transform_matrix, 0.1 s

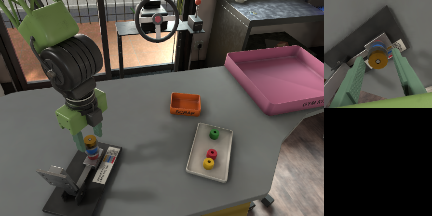R 948 -64 95, 0 0 -100, 8 100 0, 50. Base. Camera 1290 -365 613, -31 67 -67, 88 47 5
matrix: -0.997 0.082 0.000 0.948 0.082 0.997 0.003 -0.064 0.000 0.003 -1.000 0.095; gripper: 0.050
base: 0.000 0.000 0.000

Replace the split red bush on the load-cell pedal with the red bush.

matrix: -0.992 0.124 0.001 0.948 0.124 0.992 0.003 -0.064 0.000 0.003 -1.000 0.092
